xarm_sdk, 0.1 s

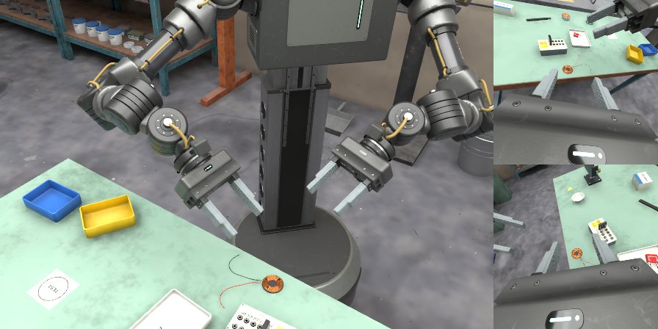R 617 -305 164, 65 55 -52, 63 -78 -3, 61. L 572 -135 148, 35 -80 -48, -91 -41 2, 65. Camera 1167 -399 715, -78 14 -61, 18 98 0
right.set_servo_cartesian([616.6, -304.5, 163.9, -177.1, -58.4, 36.6])
right.set_gripper_position(468)
left.set_servo_cartesian([571.9, -134.9, 148.4, 177.3, -61.4, -63.3])
left.set_gripper_position(505)

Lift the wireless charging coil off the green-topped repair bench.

right.set_servo_cartesian([610.1, -320.0, 187.6, -178.3, -63.5, 44.1])
left.set_servo_cartesian([597.4, -180.7, 116.2, 178.5, -57.5, -60.5])
left.set_gripper_position(482)
